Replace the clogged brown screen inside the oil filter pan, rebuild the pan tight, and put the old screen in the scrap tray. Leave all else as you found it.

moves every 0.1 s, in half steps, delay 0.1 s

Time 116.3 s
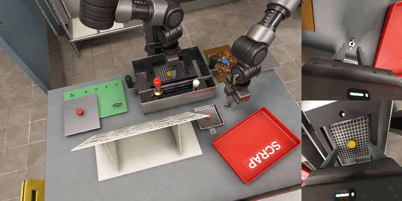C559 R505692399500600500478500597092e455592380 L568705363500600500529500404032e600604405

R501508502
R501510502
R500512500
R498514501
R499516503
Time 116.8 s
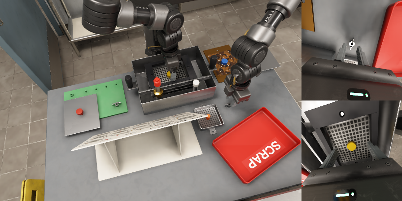C559 R505696399500600500478500597092e455596380 L568705363500600500529500404032e600604405

R499516503
R501510502
R501502502
hold
hold
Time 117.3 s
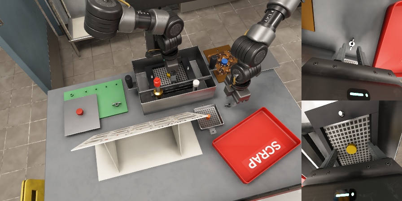C559 R505700399500600500477500597092e456600379 L568705363500600500529500404032e600604405

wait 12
R499496503500500500490
R499496503500500500490
R500496500500500500490
R500500500500500500496
R500498500
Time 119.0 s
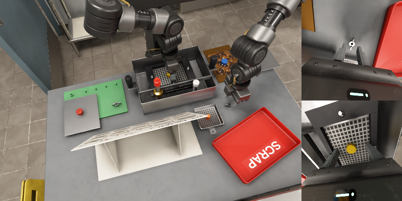C559 R505700399500600500477500597082e456600379 L568705363500600500529500404032e600604405

R498480501e500478504
R496458500500500500460
R478438490500500500460
R457426478500500500469
R432434465
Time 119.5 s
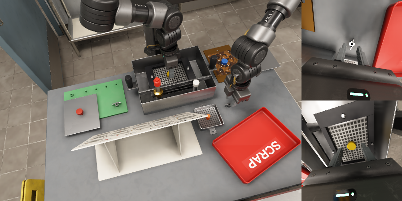C559 R503692398500600500477500597049e453593380 L568705363500600500529500404032e600604405

R417450458501502502500
R411460454e399464510
R411460454e397466516
R412462456e402472520
R410462455500500500500e401478525
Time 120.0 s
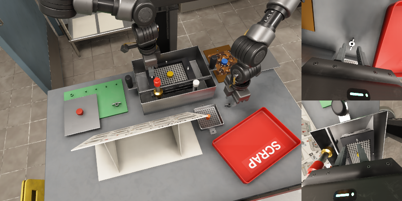C559 R482678387500600500478500598033e427581382 L568705363500600500529500404032e600604405

R409470454500502500500e405486528
R406480453e412494529
R409502454e423510524
R413524454e431524518
R425554461e450540507
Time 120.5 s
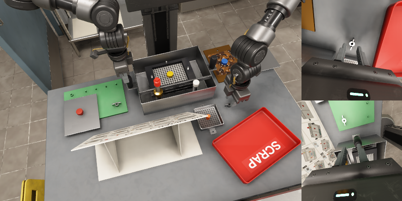C559 R457672375501600500479500598033e402579389 L568705363500600500529500404032e600604405

R443576471
R460594481
R477598488
R489584494
R497562497
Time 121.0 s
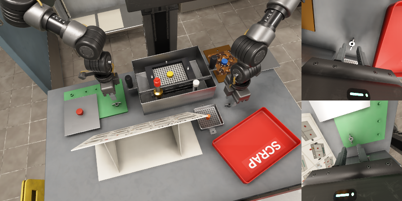C559 R443693368500600500479500598033e394594388 L568705363500600500529500404032e600604405

R500534500
R501510502500502500500
hold
hold
hold
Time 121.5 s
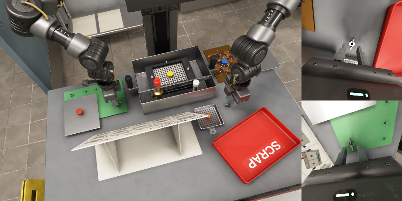C559 R443701368500600500480500598033e395600387 L568705363500600500529500404032e600604405

hold
L500510500500504500500
R500504500 L502520499500508500500
R502522499500496500500 L502528499500508500500
R503540497500494500500 L500530500500506500500
R501544497e504544494 L500530500
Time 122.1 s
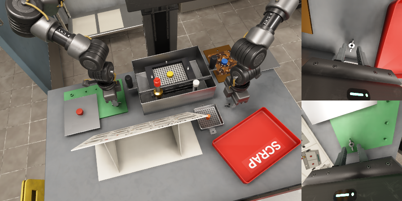C559 R443703367500600500479500598033e395601386 L568708363500600500525500403032e600606404

R500538500 L500522500
R499522503 L500512500
R500506500
hold
R501500502500500500468 L501500502498500501468
